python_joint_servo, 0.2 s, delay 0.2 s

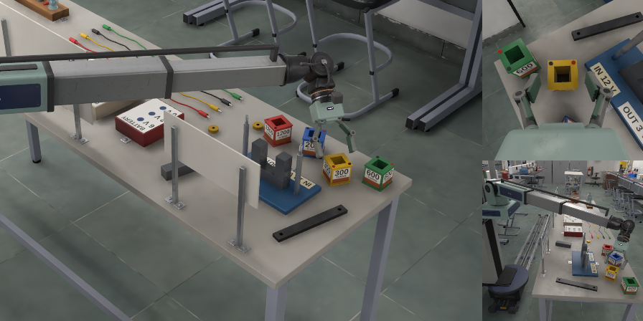R joints 26 84 259 283 -48 -88 -84, 862 -588 73, -36 -65 -67, -87 48 0, 78. Torso joints 690. Base. Camera -550 -1511 1260, 60 53 -59, 68 -73 4
arm.servo_j([0.458, 1.466, 0.259, 0.283, -0.834, -1.537, -1.463])
arm.gripper.move(0.078)
torso.move(0.690)
base.move(0.000, 0.000, 0.000)

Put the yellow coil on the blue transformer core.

arm.servo_j([0.459, 1.441, 0.261, 0.284, -0.834, -1.520, -1.445])
